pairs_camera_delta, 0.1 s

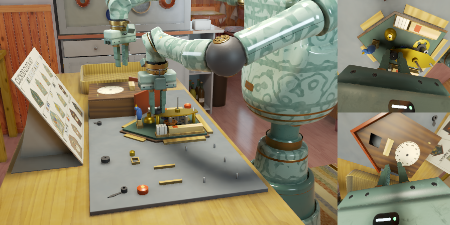R -172 -181 1292, 0 93 36, -69 27 -68, 21. L -35 -11 1115, 0 93 37, 96 -10 25, 21. Base. Camera 475, -1 -93 -36

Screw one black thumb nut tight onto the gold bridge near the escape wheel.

R: position x=+0 y=+0 z=-1 | L: position x=+1 y=+1 z=-2 rotation rx=-0.4 ry=+0.1 rz=-0.3 grip=+13 | base forward=+0 left=+0 turn_left=+0.0
